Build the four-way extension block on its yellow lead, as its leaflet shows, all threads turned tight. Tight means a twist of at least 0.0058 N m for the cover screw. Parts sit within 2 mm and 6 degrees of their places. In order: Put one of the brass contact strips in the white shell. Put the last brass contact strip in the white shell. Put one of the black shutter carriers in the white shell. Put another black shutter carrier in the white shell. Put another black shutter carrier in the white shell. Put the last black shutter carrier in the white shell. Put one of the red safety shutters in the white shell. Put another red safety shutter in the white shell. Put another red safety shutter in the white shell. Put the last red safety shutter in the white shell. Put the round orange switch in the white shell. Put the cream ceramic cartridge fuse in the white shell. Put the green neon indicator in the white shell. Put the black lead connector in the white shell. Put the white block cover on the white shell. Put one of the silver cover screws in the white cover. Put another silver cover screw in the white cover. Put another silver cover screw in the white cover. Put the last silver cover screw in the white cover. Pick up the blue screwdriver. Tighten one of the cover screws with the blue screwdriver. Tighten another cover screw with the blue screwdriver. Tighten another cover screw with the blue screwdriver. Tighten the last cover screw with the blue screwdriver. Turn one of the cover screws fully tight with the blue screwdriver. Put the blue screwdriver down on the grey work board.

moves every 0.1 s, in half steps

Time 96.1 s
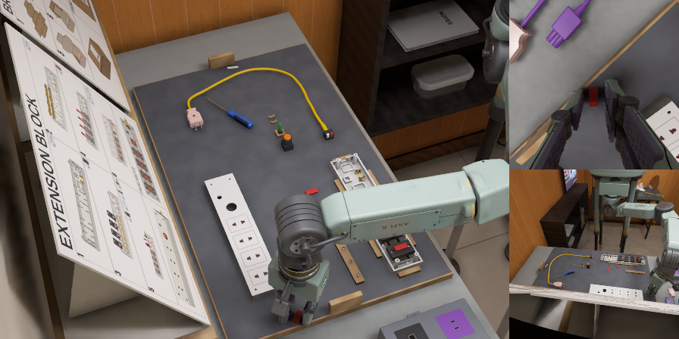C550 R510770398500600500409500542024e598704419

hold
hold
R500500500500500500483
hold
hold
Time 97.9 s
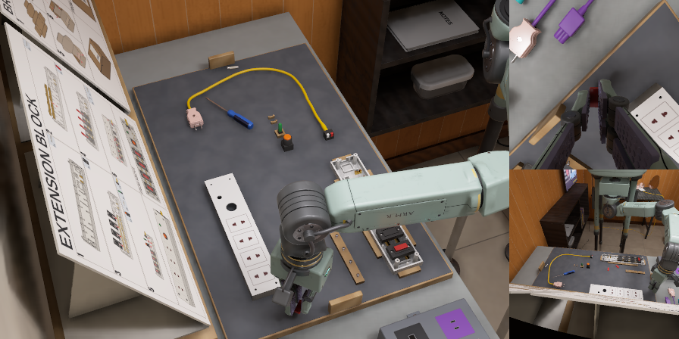C550 R512762400500600500410500545009e599701419

R550454544500526500500
R569476562500536500500
R576492572502540499500
R578494575502542499500
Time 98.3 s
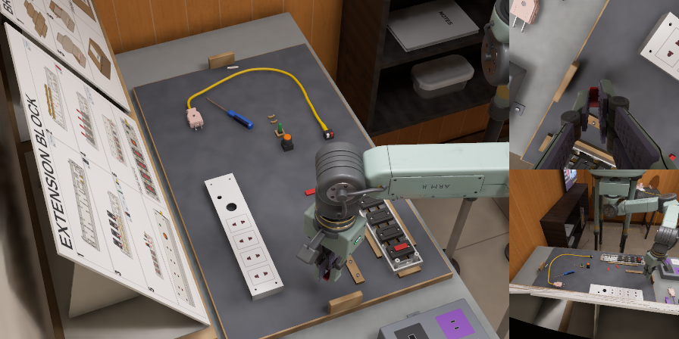C550 R526757412500600499425500566009e614696419

R578494575502542499500
R579494573501540497500
R581494574501542497500
R576496572502540499500
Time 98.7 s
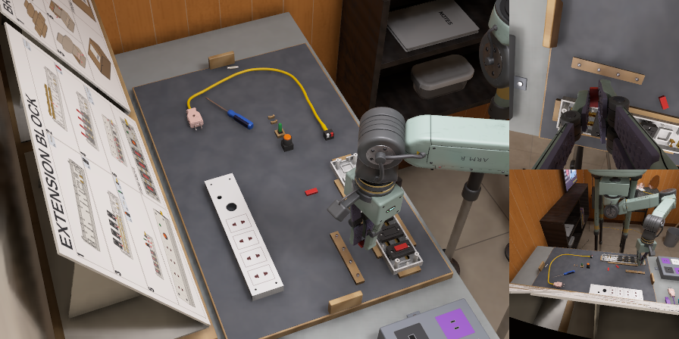C550 R542755428500600499447501585009e631694421

R574502570504538499500
R564510561504534499500
R540524539502522499500
R518532517502510499500
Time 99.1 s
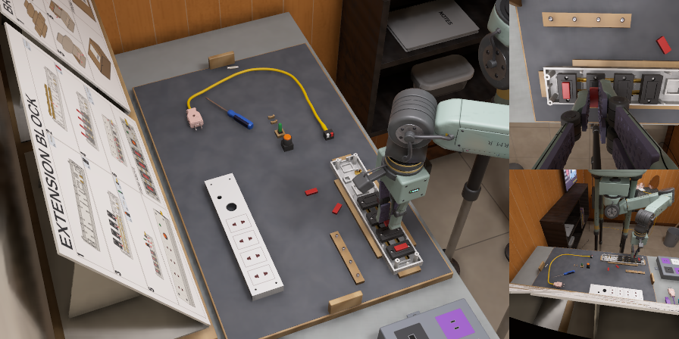C550 R554758438499600499465501594009e643696423

R504524505
hold
hold
hold
